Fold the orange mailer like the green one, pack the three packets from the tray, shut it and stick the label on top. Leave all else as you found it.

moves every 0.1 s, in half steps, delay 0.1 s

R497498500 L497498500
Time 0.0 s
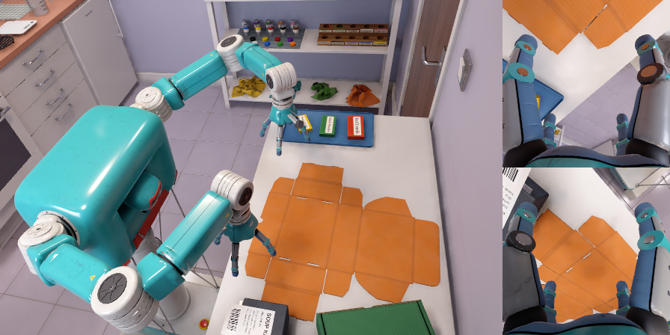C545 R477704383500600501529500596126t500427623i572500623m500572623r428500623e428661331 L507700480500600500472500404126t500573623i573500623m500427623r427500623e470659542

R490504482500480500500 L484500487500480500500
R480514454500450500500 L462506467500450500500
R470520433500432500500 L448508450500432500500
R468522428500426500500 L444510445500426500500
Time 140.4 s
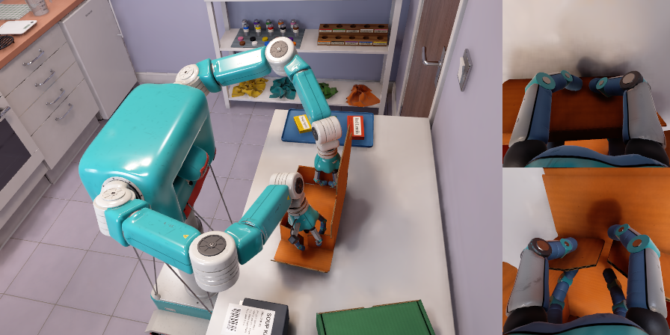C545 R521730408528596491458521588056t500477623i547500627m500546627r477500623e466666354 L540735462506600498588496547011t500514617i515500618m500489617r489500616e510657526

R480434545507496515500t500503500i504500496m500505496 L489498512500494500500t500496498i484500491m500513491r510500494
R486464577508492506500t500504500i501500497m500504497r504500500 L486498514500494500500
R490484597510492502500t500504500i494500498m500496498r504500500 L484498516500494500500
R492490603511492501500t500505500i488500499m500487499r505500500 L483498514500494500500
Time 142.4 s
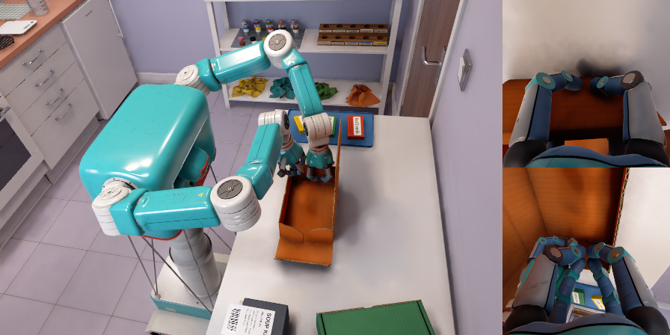C545 R514716457527596510448506585007t500490623i510500623m500510623r490500623e477662384 L535735468507600499584495555012t500515617i515500618m500489617r489500616e509654531

hold
R505506537500498500500t500501500i498500499m500498499r502500499 L498504501
R512516568t500506497i490500495m500490495r509500495 L497508500
R513524559t500502500i498500500m500498500r502500500 L498508501t500493496i482500489m500515490r512500492
R512524529t500506497i490500495m500490495r510500495 Lt500490494i479500486m500518486r515500489
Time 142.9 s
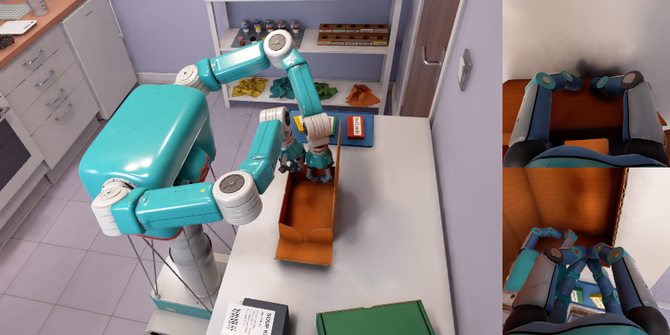C545 R516719466526596510447506585003t500492622i507500622m500508622r493500622e479664394 L535735467507600498584495555012t500515617i515500618m500489617r489500616e509654531

R506520508t500502499i496500498m500496498r503500498 Lt500488492i475500482m500522483r519500486
R503516503t500501500i498500499m500498499r501500500 L498508501t500487492i474500481m500523482r520500485
Rt500500501i501500501m500501502r498500502
Rm500502503r498500502
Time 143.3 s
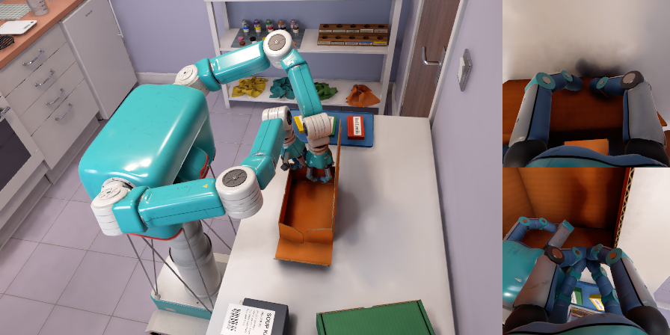C545 R517722468527596510447506585002t500491623i508500623m500506621r493500622e479666395 L535736467507600498584495554012t500514617i515500618m500489617r489500616e509654531

Rm500503503r497500502
hold
Rm500504502r496500501 Lt500490494i477500484m500520485r518500488
Rm500505502 L498510501t500495497i484500490m500514491r511500493
Rm500505503r496500502 L498512501t500500501i490500495m500507496r504500498
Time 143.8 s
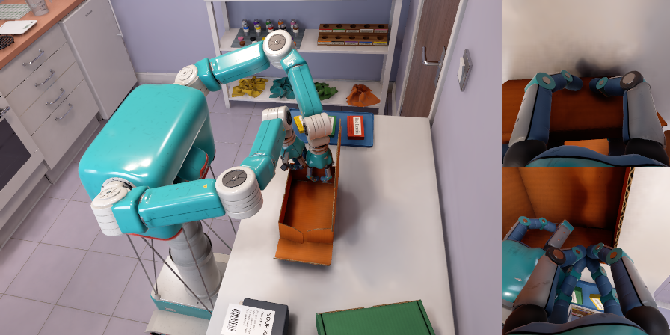C545 R517722468527596510447506585002t500491624i509500624m500506622r493500622e479666395 L535736468507600498584495555012t500514617i515500618m500489617r489500616e509654531

Rm500506503 Lt500503502i494500498m500503498r499500500
Rm500506504 Lt500504503i497500500m500500499r497500502
Rm500507504r496500502 Lt500505502i500500501m500498501r495500502
Rr495500502 Lt500504501i502500501m500496502r494500502
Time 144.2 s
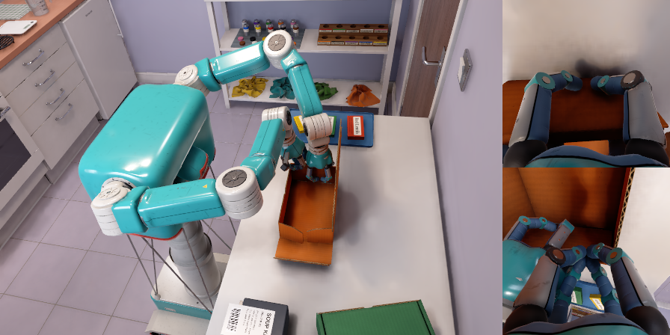C545 R517722469527596510447506585002t500491624i509500624m500506622r493500623e479666395 L535736468506600498584496554016t500518619i515500618m500488616r487500617e509655531

R502512499498500501500 Lt500500501i497500500m500501502r500500501
Rm500508504r495500502 Lt500497500
R502514499 Lt500497501i497500501r502500501
R502524496m500509505r495500503
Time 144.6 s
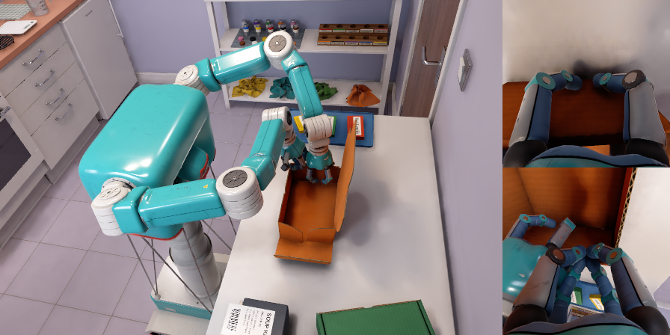C545 R517722468527596510447506584002t500491624i509500624m500506622r492500623e479666395 L535737468506600499584496555018t500519620i516500619m500487619r485500619e509655531

R501532494498500501500 Lt500498500i497500500m500503500r501500500
R502532493m500510505 Lt500498500i496500499r502500500
R502532493
R502532493m500511505 Lm500503499
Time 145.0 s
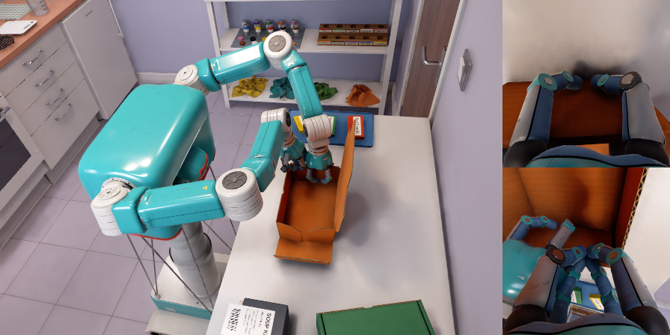C545 R517722468528595511447506584002t500491624i509500624m500506622r492500623e479667394 L534737468506600499584495555015t500517621i515500620m500488620r486500619e509655531

Rm500510505
Rr498500501
Rm500502501r499500501
Rm500499500r501500500
